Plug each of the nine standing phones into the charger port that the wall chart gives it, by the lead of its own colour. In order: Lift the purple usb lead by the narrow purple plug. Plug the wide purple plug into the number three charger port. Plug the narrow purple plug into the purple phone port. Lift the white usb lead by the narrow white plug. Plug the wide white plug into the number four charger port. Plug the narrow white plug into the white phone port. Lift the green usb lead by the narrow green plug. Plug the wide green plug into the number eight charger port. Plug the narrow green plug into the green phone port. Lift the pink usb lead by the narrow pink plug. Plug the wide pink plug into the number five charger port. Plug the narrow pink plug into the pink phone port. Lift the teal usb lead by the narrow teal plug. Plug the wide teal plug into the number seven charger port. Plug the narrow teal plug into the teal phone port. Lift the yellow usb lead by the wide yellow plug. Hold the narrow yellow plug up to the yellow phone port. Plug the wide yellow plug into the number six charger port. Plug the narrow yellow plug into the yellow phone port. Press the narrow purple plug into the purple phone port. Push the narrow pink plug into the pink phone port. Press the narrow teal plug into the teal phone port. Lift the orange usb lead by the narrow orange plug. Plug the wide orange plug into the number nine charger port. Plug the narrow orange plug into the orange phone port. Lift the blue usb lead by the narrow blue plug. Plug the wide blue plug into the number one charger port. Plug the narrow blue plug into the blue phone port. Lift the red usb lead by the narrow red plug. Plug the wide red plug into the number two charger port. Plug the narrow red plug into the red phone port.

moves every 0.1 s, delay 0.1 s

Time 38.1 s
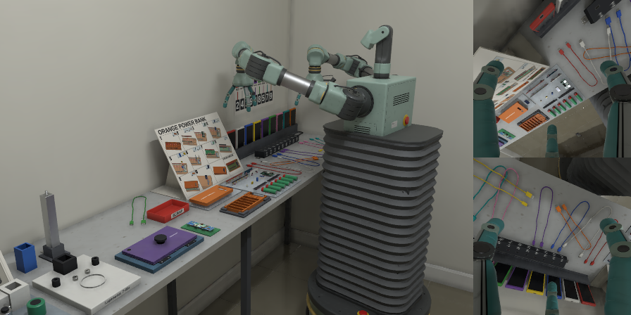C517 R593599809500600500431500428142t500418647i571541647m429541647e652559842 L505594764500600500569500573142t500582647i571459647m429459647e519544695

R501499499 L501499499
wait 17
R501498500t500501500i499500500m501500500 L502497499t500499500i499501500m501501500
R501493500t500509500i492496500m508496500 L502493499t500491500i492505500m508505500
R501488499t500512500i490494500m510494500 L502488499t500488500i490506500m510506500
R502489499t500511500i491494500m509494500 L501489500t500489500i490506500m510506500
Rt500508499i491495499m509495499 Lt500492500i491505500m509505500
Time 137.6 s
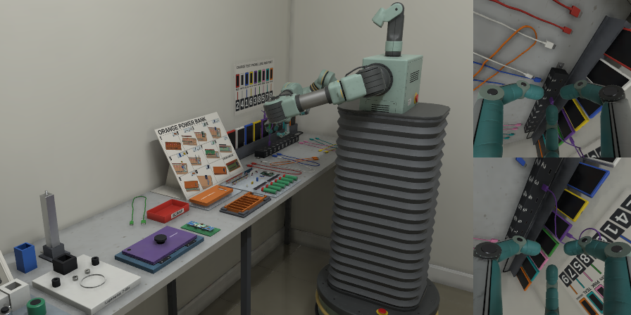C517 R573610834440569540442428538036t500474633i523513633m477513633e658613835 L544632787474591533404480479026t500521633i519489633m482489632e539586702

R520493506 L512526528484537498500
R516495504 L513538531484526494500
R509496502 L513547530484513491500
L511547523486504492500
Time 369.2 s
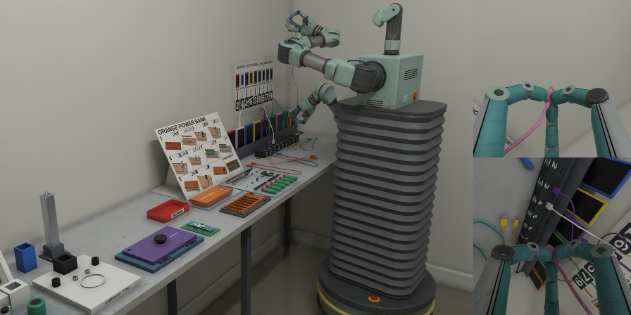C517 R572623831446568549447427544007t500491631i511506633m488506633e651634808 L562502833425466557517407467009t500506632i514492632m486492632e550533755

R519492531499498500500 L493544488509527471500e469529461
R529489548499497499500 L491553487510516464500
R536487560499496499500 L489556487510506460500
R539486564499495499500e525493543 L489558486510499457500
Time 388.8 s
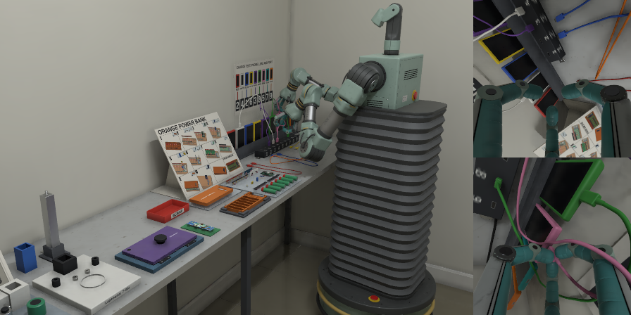C517 R561626897461589525427454550006t500494629i511507634m488507634e641598848 L551625791444574537562567459030t500523633i520488633m480488633e580634724

hold
Rt500511492i477487478m523487478
R501497499t500503497i486492487m514492487
Rt500493502i499500496m501499496
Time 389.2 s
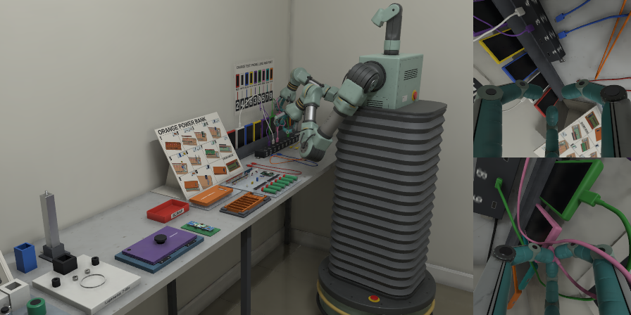C517 R561626897461589525427454550006t500493630i511506634m488506634e641598848 L551625791444574537562567459030t500523633i520488633m480488633e580634724

Rt500490503i504503499m497503499
Rt500489503i504505499m496504499
Rt500493502i504505500m497505500
Rt500498501m498502500
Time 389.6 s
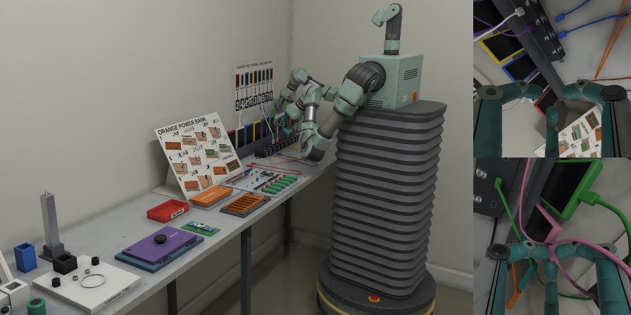C517 R561626897461589525427454550018t500483632i514508632m485508633e641598848 L551625791444574537562567459030t500523633i520488633m480488633e580634724

Rt500501500i501500500
R501497498t500498500i502501500m498501500
R502493498
R507486495
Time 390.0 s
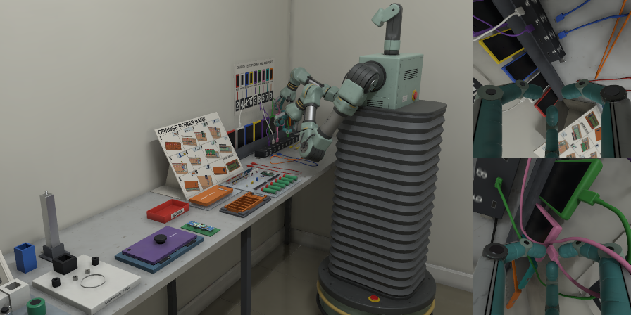C517 R561625897461589525427454550023t500480633i517510632m483510633e641598848 L551625791444574537562567459030t500523633i520488633m480488633e580634724

R515478490
R525475482t500499500i502501500m499500500
R534476474501500501500
R537480463502500503500
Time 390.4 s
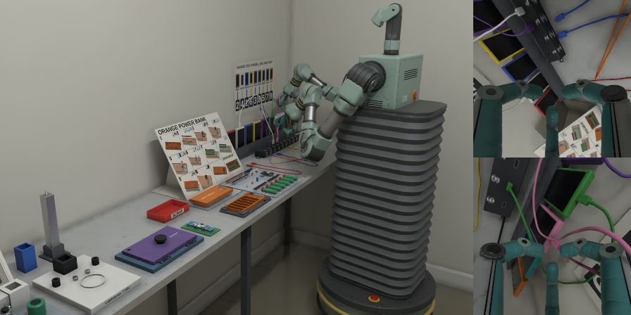C517 R568618892460588525427453550026t500479633i518511632m482510633e644602847 L551625791444574537562567459030t500523633i520488633m480488633e580634724

R535485450505500507500
R529489440508500511500i501500501
R523493433510500514500
R517495436510500514500i499500500
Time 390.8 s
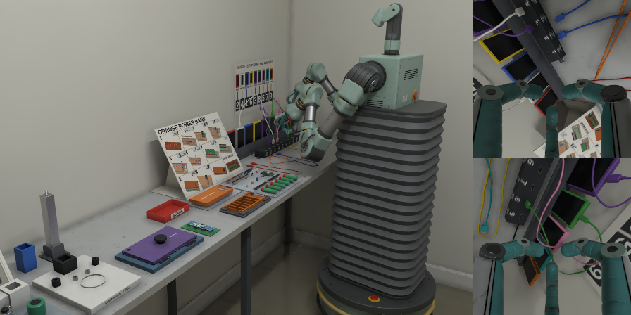C517 R578613873450580533434441545027t500479633i520511633m482510633e651618838 L551625791444574537562567459030t500523633i520488633m480488633e580634724

R511498446508500512500
R506499463506500508500
R503499480
hold
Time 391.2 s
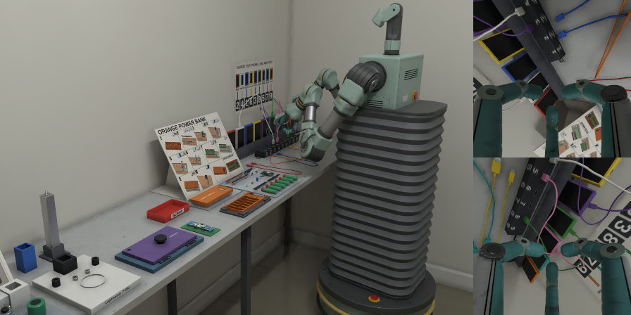C517 R581613859442571539441430540026t500479633i518511633m482510633e656627830 L551625791444574537562567459030t500523633i520488633m480488633e579634724

hold
hold
L501498499
B498503505
B491510519
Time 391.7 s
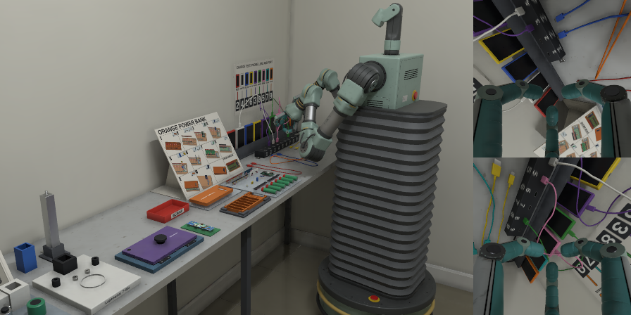C517 R581613858442571539441430540026t500479633i518511633m482510633e655627829 L551625791444574537562567459030t500523633i520488633m480488633e579634723

B483519535
B479523544
B481522541
B488514526
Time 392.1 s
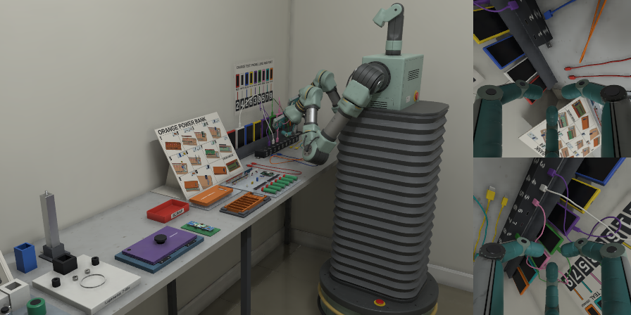C517 R569613838438571533437430533026t500479633i518511633m482510633e645627815 L546625768441574531566567466030t500523633i520488633m480488633e582635702

hold
hold
hold
hold
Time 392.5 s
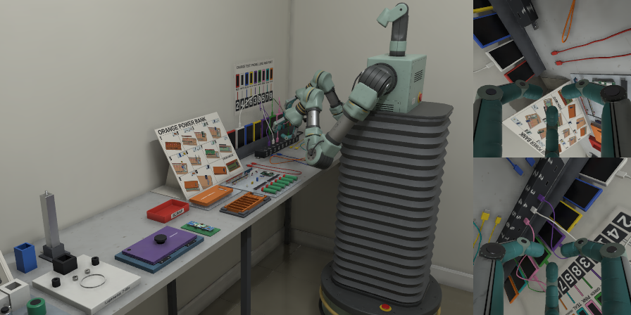C517 R566613834437571531436430532026t500479633i518511633m482510633e645627815 L545625763440574529567567467030t500523633i520488633m480488633e582634700

hold
hold
hold
hold
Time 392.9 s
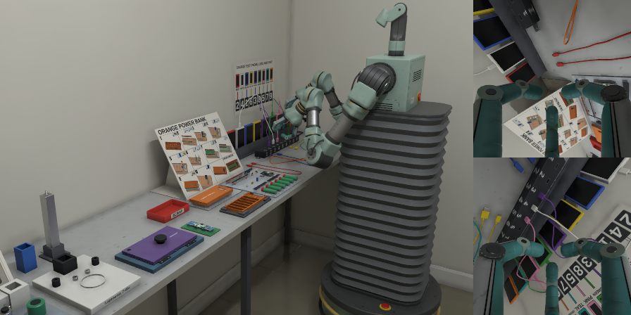C517 R566613832437571531436430531026t500479633i518511633m482510633e644627814 L545625762440574530567567468030t500523633i520488633m480488633e582634700

hold
hold
hold
hold
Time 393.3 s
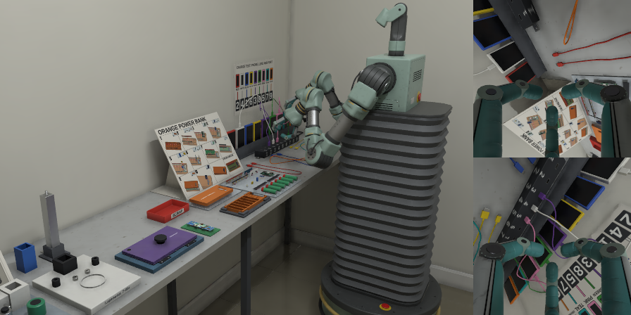C517 R566613833437571531436430532026t500479633i518511633m482510633e645627814 L545625763440574529567567468030t500523633i520488633m480488633e582634700

R507500506505496496500 L500496499t500503500i503499500m497499500
R514503516509491490500 L498494500500501501500
R523507529516484483500 L495491501500502501500
R530510538519479478500 L493488501501502502500m499499500
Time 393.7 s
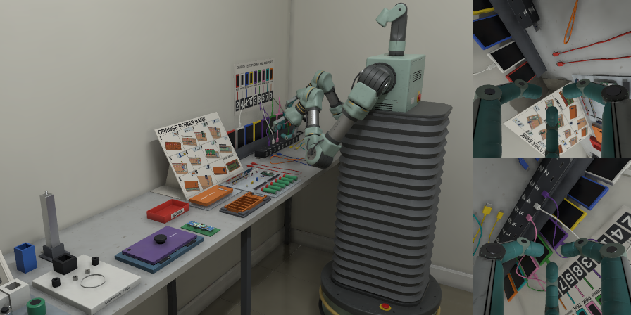C517 R569614836440573532430433523026t500479633i518511633m482510633e647626819 L545624762440574530566567467035t500526633i522488633m478488633e581634700

R535513544521475474500 L491486501501503501500
R537514547520473473500e539475555 L491485500501503502500
R539517548517471472500 L490485500501503502500
R541520550514471471500 L489484501501503502500
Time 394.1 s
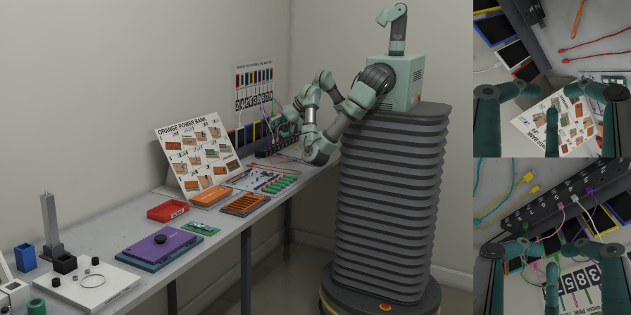C517 R581619852454582535411457484026t500479633i518511633m482510633e660619836 L541620763440573533564569466036t500526633i523487633m477487633e577631700

R541523551511471472500 L488483501502504502500e477484493
R541526551508472474500 L487481501502504502500e477483492
R540529550503475476500 L486481500502504503500
R540531550500479478500e520494509 L487480501501504503500
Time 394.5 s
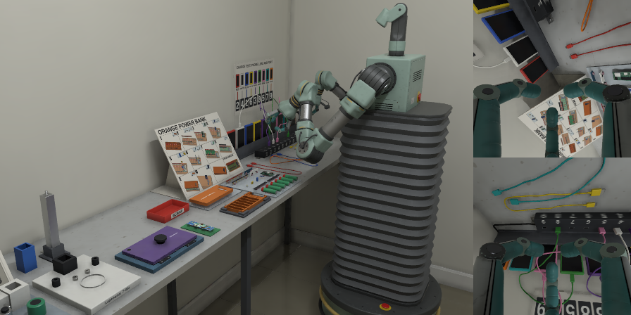C517 R596628870471590533414491450026t500479633i518511633m482510633e673613845 L537614764439570537561571464036t500526633i523487633m477487633e570626697

R539534549496486481500e514496506 L488482500501504502500
R537538546493492485500e508497504 L491486500501503502500
R534540543490497488500e504496503 L494491500501502501500
R531542539489499491500e498496503 L498495499
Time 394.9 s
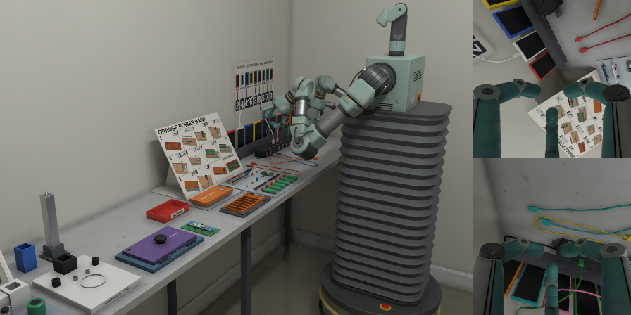C517 R610642887487596523423505436026t500479633i518511633m482510633e677611847 L532609765439568540557573463036t500526633i523487633m477487633e565622696

R525538530489500494500
R518530521491500496500
R510517511
hold
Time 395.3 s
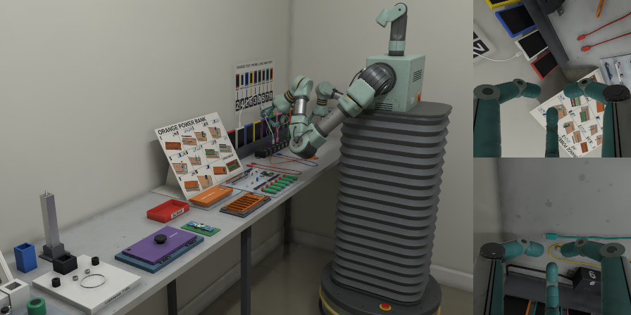C517 R618655897494599510424502435026t500479633i518511633m482510633e676610848 L532609765439568540557573462036t500526633i523487633m477487633e565622696

hold
hold
hold
hold
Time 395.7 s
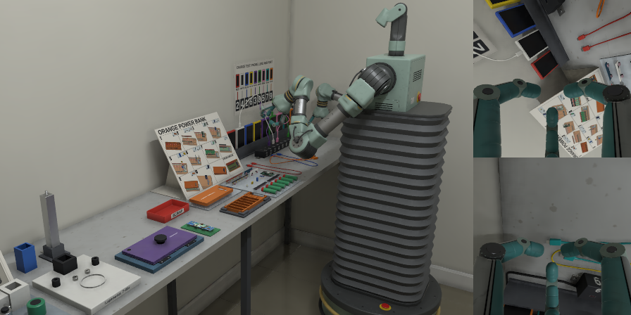C517 R619656898495599509424502435026t500479633i518511633m482510633e676610848 L532609765439568541557573462036t500526633i523487633m477487633e565622696

R500498499
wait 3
R497509498496500498500
R496520498492500495500
R495526498491500495500
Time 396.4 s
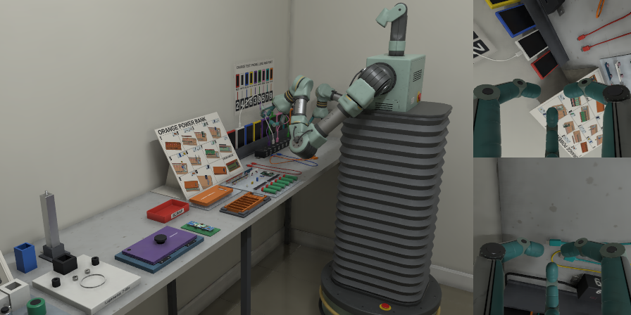C517 R618659898497600505424501435026t500479633i518511633m482510633e672609848 L532609765439568541557573462036t500526633i523487633m477487633e565622696

R497523498494500496500
R499518498
R501513498
hold
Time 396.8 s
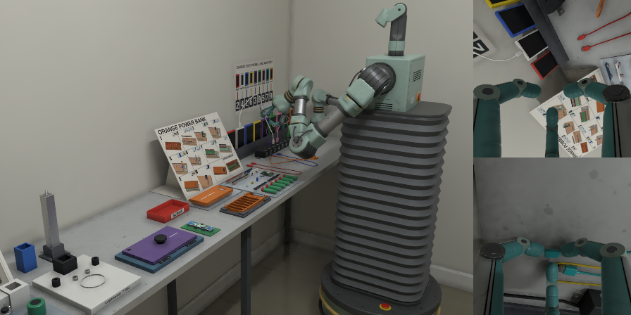C517 R617667897500600499424500435026t500479633i518511633m482510633e667608848 L532609765439568540557573462036t500526633i523487633m477487633e565622696

R501502498
hold
Rt500504500i497498500m504498500
Rt500505500i496497500
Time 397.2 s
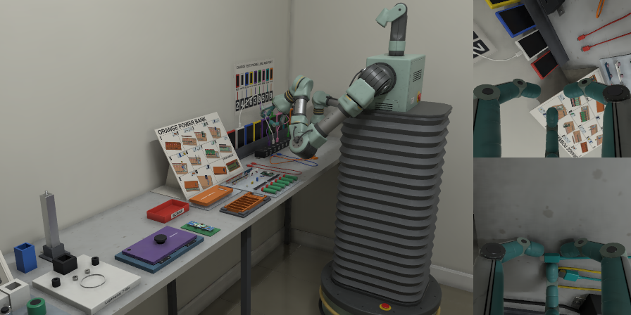C517 R617668897500600500424500435025t500479633i518511633m482510633e667609847 L532609765439568541557573462036t500526633i523487633m477487633e565622696

Rt500505500i496497500m504498500
Rt500504500i496497500m504497500
Rt500499500i496497500m502499500
Rt500501499i498499499m502499499
Rt500505496i493496495m507496494
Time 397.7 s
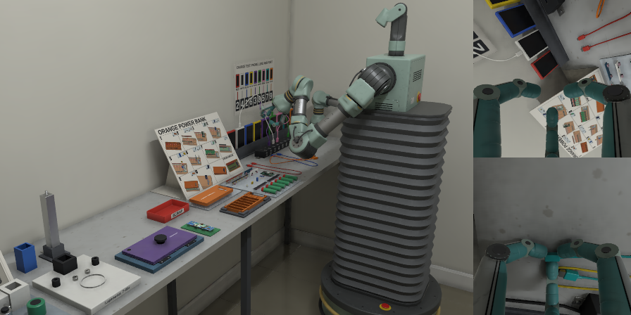C517 R617668897500600500424500435017t500483633i514508633m486508633e667609847 L532609765439568541557573462036t500526633i523487633m477487633e565622696

Rt500509494i489494491m512493491
Rt500510494i488493490m513492490
hold
Rt500509494
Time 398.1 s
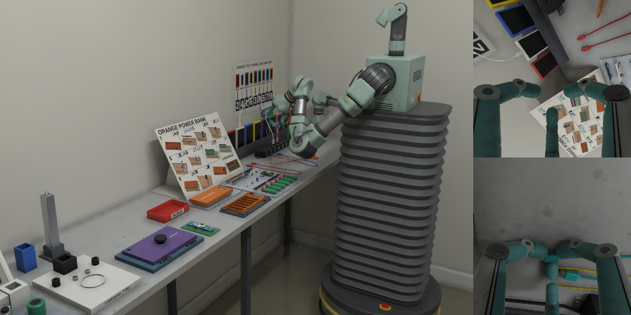C517 R617668897500600500424500435015t500484632i514507632m487508632e667609847 L532609765439568541557573462036t500526633i523487633m477487633e565622696

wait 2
R501494499
R500488498
R500477497501499502500 L501498499
R498466495502498503500
